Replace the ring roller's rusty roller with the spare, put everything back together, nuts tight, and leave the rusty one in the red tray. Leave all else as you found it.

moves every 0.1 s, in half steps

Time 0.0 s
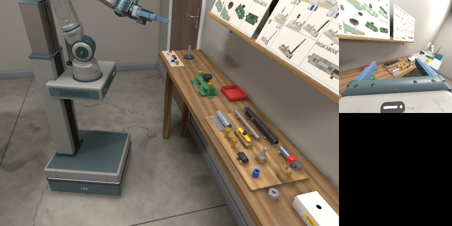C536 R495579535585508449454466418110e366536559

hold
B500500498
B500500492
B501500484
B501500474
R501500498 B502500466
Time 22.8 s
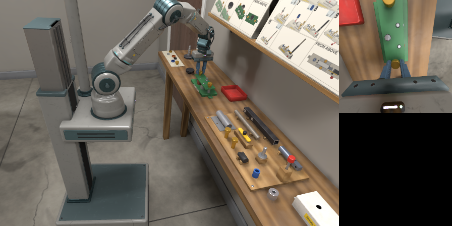C536 R553658566501600500406501465024e502561505

R501502496499380504500
R503502497499380504500
R503502497499378502500
R503502497499378502500
R503502497499380502500
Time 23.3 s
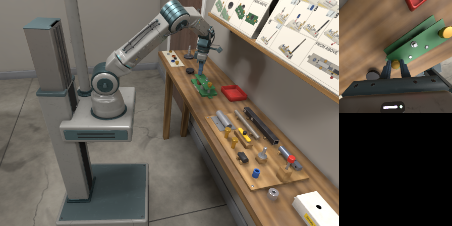C536 R553658566501600501484501401024e508566498

R503502497499380504500
R503502497497388501500
R503502497497426501500
R503502497500468500510
R503502497500496500508
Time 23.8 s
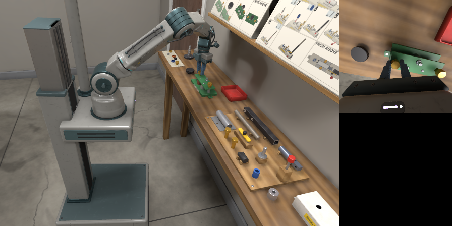C536 R553658566500600500555500416024e513570494

R501502496498512499500
R498500499498550499500
R498500499498590499500
R499500502501614498500
R499500502501620498500
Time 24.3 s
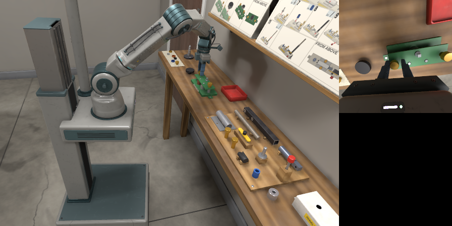C536 R554658565500600500507500400032e510567497

R497498501501620498500
R498500499499620497500e480486523
R501500498499620497500
R503500499500622500500
R500498500501620498500
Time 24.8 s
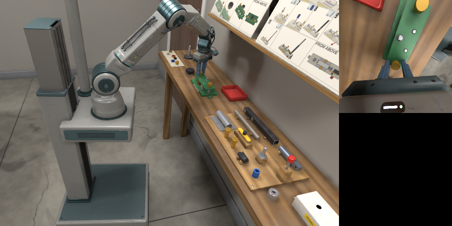C536 R554658565500600500417500445032e504563503

R498500499501620498500
R500498500499620497500
R500498500500620500500
R499500502500620500500
R500500500501620498500
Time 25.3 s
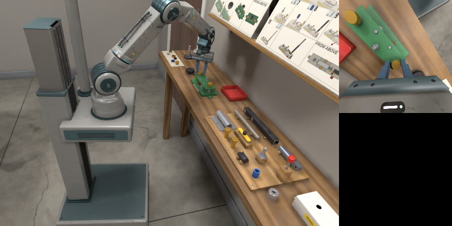C536 R554658565500600500406500534032e498560510

R500498500499620497500
R498500499498620499500
R498500499500620500500
R500500500501620498500
R500498500499620497500
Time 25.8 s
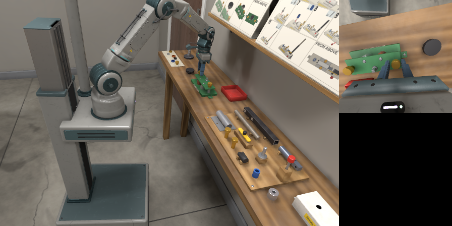C536 R554658565500600500493500600032e493559517

R500500500498620499500
R500500500500620500500
R500500500501620498500
R500498500499620497500
R500498500499618497500
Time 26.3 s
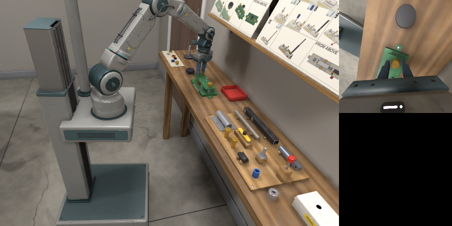C536 R554658565500600500583500556032e488559524

R500500500501618498500
R498500499501620498500
R498500499500620500500
R500500500498620499500
R500500500498620499500
